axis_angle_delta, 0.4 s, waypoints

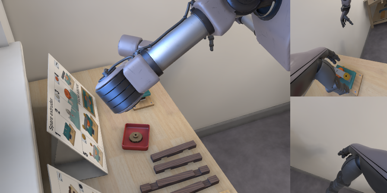R 636 -9 973, 0 0 -100, 100 0 0, 96, tips 15 -12 123, 26 105 124, 5 106 125, -16 106 122, -40 102 103. L 365 375 1024, 4 -1 -100, -89 46 -4, 79, tips 15 0 124, 25 -94 126, 5 -94 125, -11 -40 66, -27 -38 59. Base. Camera -570 559 1720, 75 -15 -65, -20 -98 0

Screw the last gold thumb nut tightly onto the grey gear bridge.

right position: 0.0 0.0 0.0; rotation: -0.69 -0.70 -0.19 0.1
left position: -1.4 -0.7 2.2; rotation: -0.14 -0.56 0.82 30.9; gripper: 9.6; thumb: 0.0 1.2 -0.1; index: 0.1 -1.0 -0.1; middle: 0.0 -1.3 0.0; ring: 0.0 0.0 0.0; little: 0.0 0.0 0.0
base: 0.0 0.0 0.0
